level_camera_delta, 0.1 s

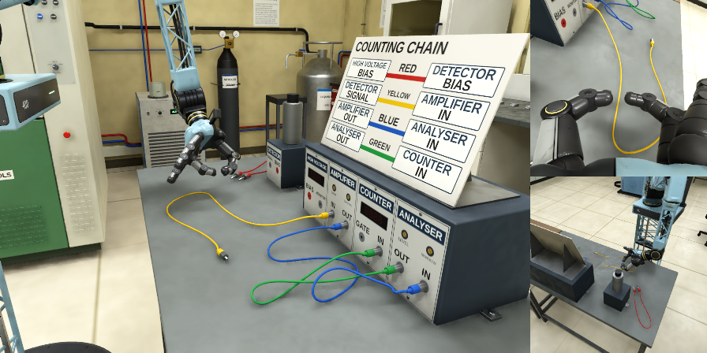R -123 334 971, 38 61 -70, -81 -15 -57, 18, tips 0 -21 158, 30 124 157, 0 20 160, -30 125 157. Camera 418, 0 33 94, 100 0 0

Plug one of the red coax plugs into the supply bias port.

R495507558500519500501t500499500i500500500m500500500r500500500
